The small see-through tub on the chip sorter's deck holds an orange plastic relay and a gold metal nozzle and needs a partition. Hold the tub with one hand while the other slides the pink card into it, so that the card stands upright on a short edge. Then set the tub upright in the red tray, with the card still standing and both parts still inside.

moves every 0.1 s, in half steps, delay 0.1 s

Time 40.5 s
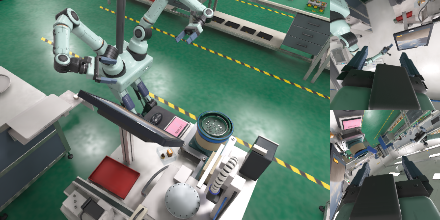C548 R450678463592532522490464593094e385648523 L533682543435539435552461424094e512644624

hold
R500494500e512488500 L500492500
R502478498e530464500 L502476498e502476500
R504458498e546440500 L504456498e504454500
R506444496e552426500 L506444496500500498500e506438500
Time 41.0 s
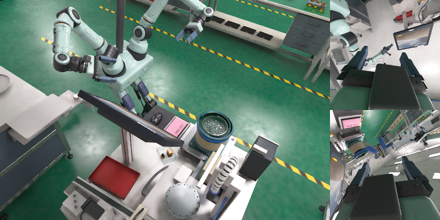C548 R450675463592532522490464593094e387645523 L533679543435539435552461424094e512643624

R506444498500500500500e552426498 L506444498e506432500
R502452500e550430496 L502454500500500500500e506434500
R496470502e546442496 L496472502e504446500
R494490502e536464496 L494492504
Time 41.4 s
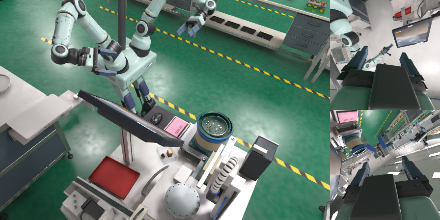C548 R451665462592532522490464593094e396632523 L533669543435539435552460424094e513632624

hold
R496502504
L494496504500500500500
hold
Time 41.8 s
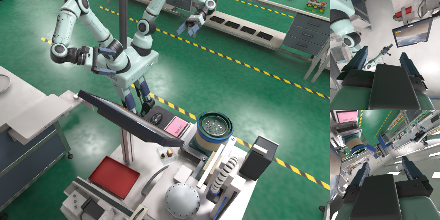C548 R450665463592532522490464593094e401628522 L533669543435539435552461424094e513627625

L504498496
R512510496496496504460
R530536498486484510460
R554566496476472518460
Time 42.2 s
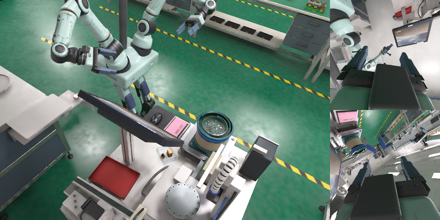C548 R451666462591533523489465593071e401628522 L533669543435539435552461424094e513628625

R578592492466460524460
R592608488458456528464
R596614484452454532500
R592614480444456532500
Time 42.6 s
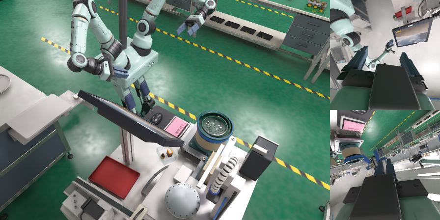C548 R465683461578553534470483594012e412627513 L533669543435539435552461424094e513628625

R586610472434462532500
R578604464426468530500
R568590456418476526500
R558578452416480524500
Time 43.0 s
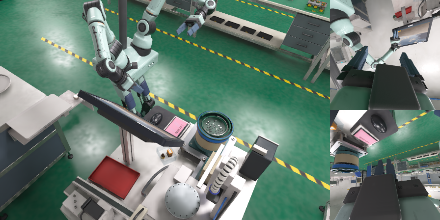C548 R481703456557579523449512585012e424628507 L533669543435539435552461424094e513628625

R552566448416478524500
R550560448422472530500
R550556446426464534500
R550552448432460538500
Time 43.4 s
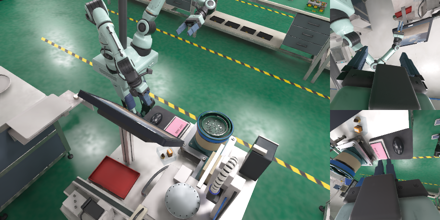C548 R490716447541590488431539561012e427627508 L533669543435539435552461424094e513628625

R548548448436456542500
R544546444438456546500
R540548438440452546500
R534550430442450542500
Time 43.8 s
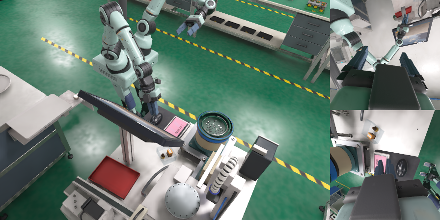C548 R500726436522588457407532517012e449630507 L533669543435539435552461424094e513628625

R526554416444446538500
R514558406448444532500
R502560398454442524500
R490556404464446516500e558574450
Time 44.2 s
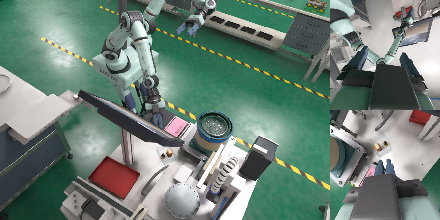C548 R504735422522577440403512480012e467637508 L533669543435539435552461424094e513628625

R486546420472456510500e532564448
R488530442482470506500e518546458
R492514468e510526478
R496504486496496500500e504510492
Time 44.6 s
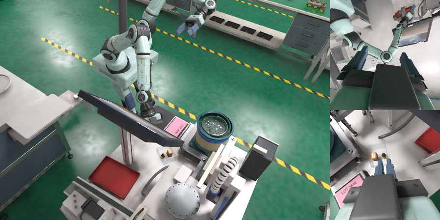C548 R502743409534569436411501454012e475649500 L533669543435539435552461424094e513628625

Re500502500
hold
hold
R504512486
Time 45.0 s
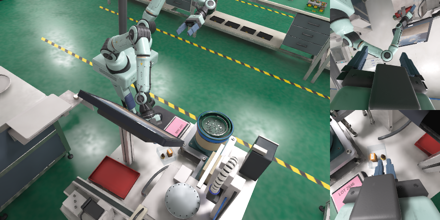C548 R502743408534568435411500454012e476650499 L533669543435539435552461424094e513628625

R508528474
R510534468
R508530474500502500500
R508524482
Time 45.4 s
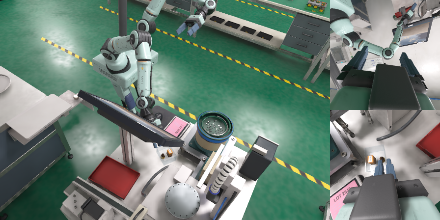C548 R503748404534568435411500454012e477654495 L533669543435539435552461424094e513628625

R508524486
R506522486
R506522486
R504514490
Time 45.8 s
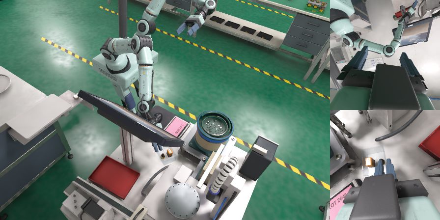C548 R505752401533568435411500455012e478659493 L533669543435539435552461424094e513628625

hold
hold
R500500502500500500488
hold
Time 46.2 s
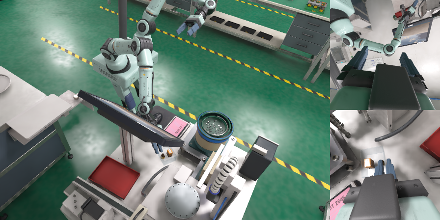C548 R505753400533568435411500455010e479661491 L533669543435539435552461424094e513628625

hold
hold
R500500500
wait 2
R498488506500498500500 L500522474504496500491
R498474514500496500500 L502546444510492500500
R498462528500490500500 L500574414514488502500
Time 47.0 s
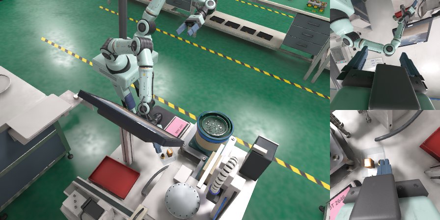C548 R505753401533568435411500455001e479660492 L533670542435539435553461424093e513628624

R496460542500486500500 L502586398518486502500
R492464554500482500500 L502594390518484502500
R492466560500480500500e480452530 L500596386520484500500
R488470564500478500500 L500596386518482500500
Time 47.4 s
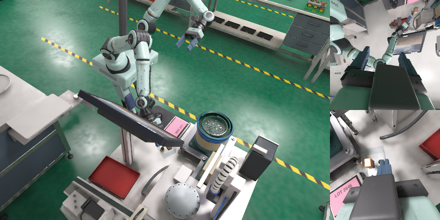C548 R504746407538568438415500448001e474652495 L533684525440545434559470425085e521632615

R484474566500476500500 L502598384520482500500
R478480566500472500500 L502598386520482502500
R476484566500470500500 L502598386520482502500
R474488566500470500500 L502596386518482500500
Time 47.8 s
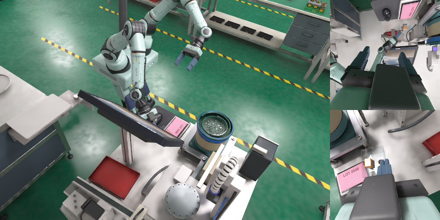C548 R501741419547568444424500435001e469644500 L533702504446553435566480428085e528639599

R474490566500470498500 L502596386518482500500
R474490566500470498500 L504594388518484500500
R474490564500470500500 L504594392518484500500
R478490556500474500500e462480506 L502592394518484500500
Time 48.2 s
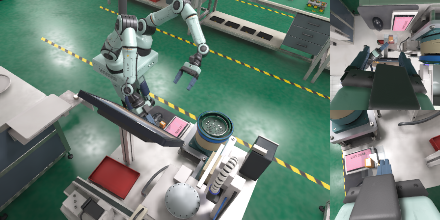C548 R497739431557568454437500422001e460638501 L533719483452560436573488433085e531650580

R482492546500478500500 L502590396518482500500
R488496528 L502588396516484500500
L502586400516484500500
L498576418512488500500
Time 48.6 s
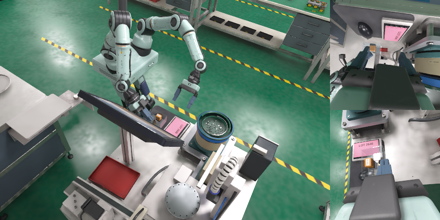C548 R493738440563568462449500414001e454634502 L533736464457567439580496440085e528666561

L494564436508490500500
L490554456
L488548468
L490532482
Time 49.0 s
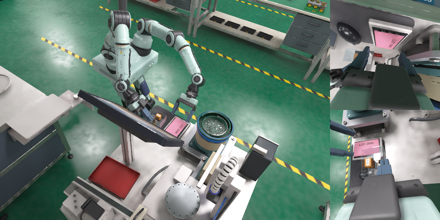C548 R493738440563568462449500414001e454634502 L532748451461571441583500444085e523683549

L496514490500500500500
L500502498
hold
hold
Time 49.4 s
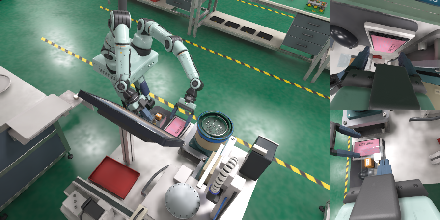C548 R493738440563568462449500414001e454634502 L531752449461571441583500445085e521689547

L500500500
L500504500
L500510500
L500514500
L500514500
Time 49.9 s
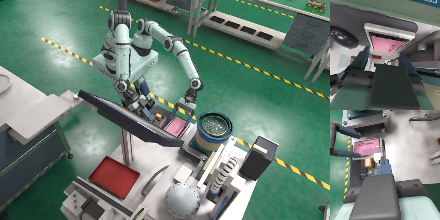C548 R493738440563568462449500414001e454634502 L531753449461571441583500445085e522689547

L500514500
L500512500
L500512500
L500510500
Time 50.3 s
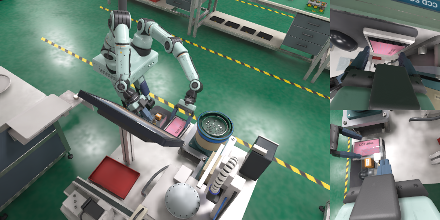C548 R493738440563568462449500414001e454634502 L531756449461571441583500445085e522691547

L500510500
L500510500
L500500500
hold
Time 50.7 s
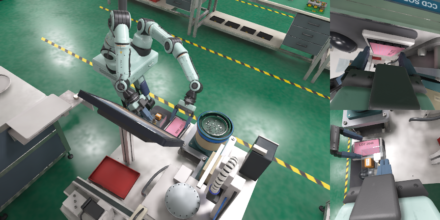C548 R493738441563568462449500414001e454634502 L531756449461570441583499445084e522692547

hold
hold
hold
hold
L500500500500500500497
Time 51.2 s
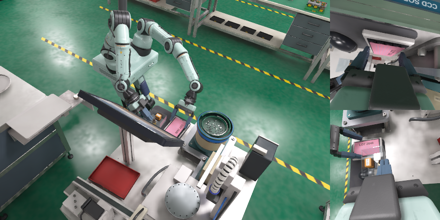C548 R493738440563568462449500414001e454634502 L531756449461571441583500445085e522692547

L500500500500500500496
hold
L500500500500500500497
hold
